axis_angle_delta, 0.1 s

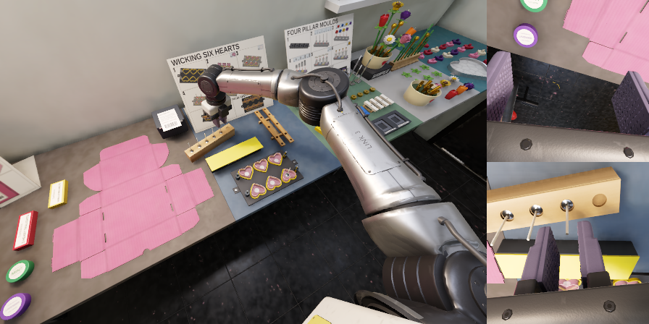R 676 -276 893, 0 0 -100, 8 -100 0, 20. L 620 407 1043, 0 0 -100, 0 -100 0, 94. Camera 215 -42 1400, 42 -32 -85, -61 -79 0

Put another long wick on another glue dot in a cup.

right position: 0.6 0.0 -1.8
left position: 0.0 0.0 0.0
